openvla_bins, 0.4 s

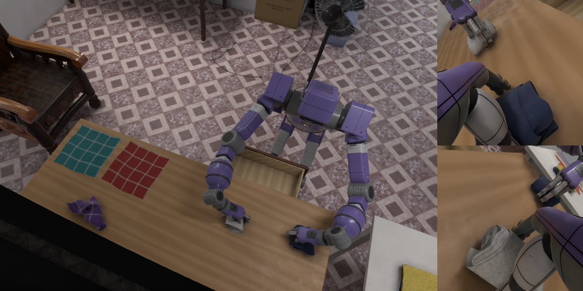R 77 346 1385, -4 65 76, 99 12 -5, 96, tips 15 -9 124, 24 102 126, 6 102 125, -10 40 66. L 381 425 1342, -2 52 86, 95 28 -15, 96, tips 15 12 123, 24 -106 124, 6 -106 125, -10 -40 66. Base. Camera 2184, 1 -52 -86

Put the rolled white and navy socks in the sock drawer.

128 128 128 128 128 128 185 128 140 127 128 118 128 128 116 128 128 128 128 128 128 128 128 128 128 190 128 112 129 128 139 129 128 140 128 128 128 128 128 128 128
